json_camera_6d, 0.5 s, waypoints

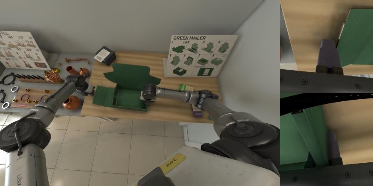R 56 52 736, 3 37 93, 99 10 -7, 9. L -347 -1 749, 11 38 92, 98 9 -15, 0. Base. Head -31 69. Camera 1517, 0 -36 -93
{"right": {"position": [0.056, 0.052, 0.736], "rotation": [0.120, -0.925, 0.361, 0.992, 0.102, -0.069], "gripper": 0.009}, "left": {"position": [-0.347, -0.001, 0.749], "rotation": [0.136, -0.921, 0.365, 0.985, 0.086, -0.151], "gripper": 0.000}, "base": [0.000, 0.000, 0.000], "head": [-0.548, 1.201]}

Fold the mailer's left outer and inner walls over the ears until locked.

{"right": {"position": [0.057, 0.054, 0.737], "rotation": [0.117, -0.925, 0.361, 0.992, 0.089, -0.095], "gripper": 0.001}, "left": {"position": [-0.343, 0.003, 0.755], "rotation": [0.135, -0.922, 0.364, 0.985, 0.085, -0.148], "gripper": 0.000}, "base": [0.000, 0.000, 0.000], "head": [-0.548, 1.201]}
